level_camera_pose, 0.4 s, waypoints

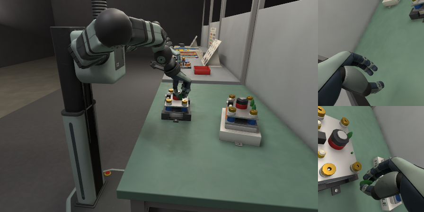R 93 270 802, 0 100 0, 89 1 47, 8, tips 13 28 104, 19 48 105, 5 50 105, -8 36 47. L 102 231 1323, 1 100 0, -90 1 44, 24, tips 13 -21 104, 20 -57 106, 5 -58 105, -8 -34 55. Base. Camera 1248, 0 37 93, 100 -1 0
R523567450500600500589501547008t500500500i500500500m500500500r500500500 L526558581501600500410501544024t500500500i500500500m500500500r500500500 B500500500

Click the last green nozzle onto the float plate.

R531568471500600500589500547000t500506498i500497500m500496498
